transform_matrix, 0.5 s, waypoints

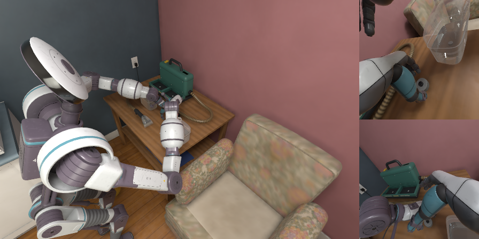R 751 202 937, -1 79 -62, 100 1 0, 119, tips 21 -14 152, 30 130 154, 6 130 154. L 757 234 745, -1 -1 -100, -80 60 0, 66, tips 22 -15 153, 30 -101 155, 6 -101 155. Base. Camera 119 -726 1797, 45 57 -68, 79 -62 0
right matrix: -0.008 1.000 -0.010 0.751 0.615 0.013 0.788 0.202 0.788 0.000 -0.616 0.937; gripper: 0.119; thumb: 0.021 -0.014 0.152; index: 0.030 0.130 0.154; middle: 0.006 0.130 0.154
left matrix: -0.601 -0.799 -0.007 0.757 -0.799 0.601 -0.006 0.234 0.009 0.002 -1.000 0.745; gripper: 0.066; thumb: 0.022 -0.015 0.153; index: 0.030 -0.101 0.155; middle: 0.006 -0.101 0.155
base: 0.000 0.000 0.000

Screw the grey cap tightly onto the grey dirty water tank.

right matrix: -0.008 1.000 -0.010 0.751 0.615 0.013 0.788 0.203 0.788 0.000 -0.615 0.937; middle: 0.006 0.130 0.155
left matrix: -0.592 -0.806 -0.007 0.757 -0.806 0.592 -0.002 0.234 0.006 0.005 -1.000 0.722; index: 0.030 -0.101 0.154; middle: 0.006 -0.100 0.154
